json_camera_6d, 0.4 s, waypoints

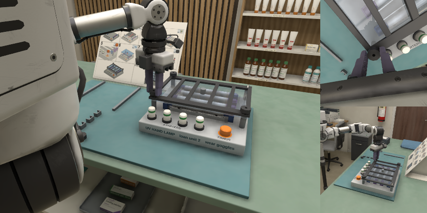R -19 -52 670, -1 88 48, 73 33 -60, 27. Base. Camera 394, 1 -88 -48
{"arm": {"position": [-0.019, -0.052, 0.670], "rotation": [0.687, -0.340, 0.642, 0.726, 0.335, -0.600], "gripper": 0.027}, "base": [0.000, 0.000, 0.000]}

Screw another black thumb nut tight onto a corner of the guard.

{"arm": {"position": [-0.019, -0.050, 0.670], "rotation": [0.688, -0.339, 0.642, 0.726, 0.335, -0.601], "gripper": 0.042}, "base": [0.000, 0.000, 0.000]}
